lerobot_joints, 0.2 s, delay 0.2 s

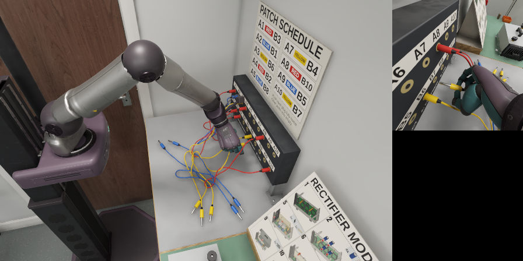R joints 18 55 33 92 92 -53 -13, 650 -36 115, 45 14 -88, 0 -99 -16, 2, tips 17 34 106, 19 57 108, 7 45 62, -10 43 55, -22 42 51. Torso joints 804. Base. Camera 346 -642 836, 15 71 -69, 98 -22 -1
{"j1.pos": 17.7, "j2.pos": 55.4, "j3.pos": 33.1, "j4.pos": 92.2, "j5.pos": 91.7, "j6.pos": -53.3, "j7.pos": -12.6, "grip.pos": 2, "thumb_x.pos": 16.5, "thumb_y.pos": 34.4, "thumb_z.pos": 105.9, "index_x.pos": 19.1, "index_y.pos": 57.3, "index_z.pos": 108.2, "middle_x.pos": 6.5, "middle_y.pos": 45.4, "middle_z.pos": 62.4, "ring_x.pos": -9.8, "ring_y.pos": 42.8, "ring_z.pos": 55.5, "little_x.pos": -22.0, "little_y.pos": 41.7, "little_z.pos": 50.8, "t1.pos": 804.2, "forward.pos": 0.0, "left.pos": 0.0, "turn_left.pos": 0.0}

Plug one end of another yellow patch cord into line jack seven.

{"j1.pos": 16.1, "j2.pos": 59.5, "j3.pos": 34.8, "j4.pos": 82.6, "j5.pos": 101.3, "j6.pos": -61.5, "j7.pos": -21.4, "grip.pos": 0, "thumb_x.pos": 18.3, "thumb_y.pos": 42.1, "thumb_z.pos": 102.3, "index_x.pos": 19.8, "index_y.pos": 49.4, "index_z.pos": 104.2, "middle_x.pos": 6.5, "middle_y.pos": 44.9, "middle_z.pos": 62.5, "ring_x.pos": -10.7, "ring_y.pos": 42.5, "ring_z.pos": 55.7, "little_x.pos": -21.6, "little_y.pos": 41.7, "little_z.pos": 51.0, "t1.pos": 804.2, "forward.pos": 0.1, "left.pos": 0.0, "turn_left.pos": 0.0}
